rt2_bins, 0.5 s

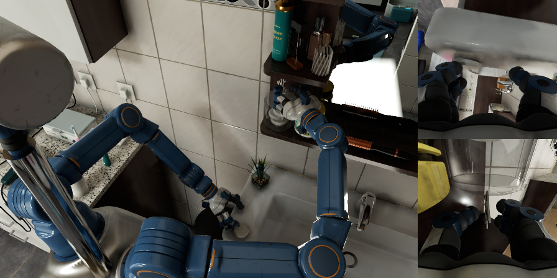R 601 -273 1300, 67 74 0, -74 67 0, 24, tips 0 -24 116, 15 22 117, -15 22 117. L 408 -183 857, -3 -77 -64, 98 10 -16, 69, tips 0 45 116, 15 -46 117, -15 -46 117. Camera -213 -455 1967, 60 34 -72, 43 -90 -7

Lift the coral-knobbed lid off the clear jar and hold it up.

0 135 134 129 128 128 128 240 128 133 128 128 123 128 128 123 128 128 127 121 129 128 128 162 128 121 128 128 138 128 128 138 128
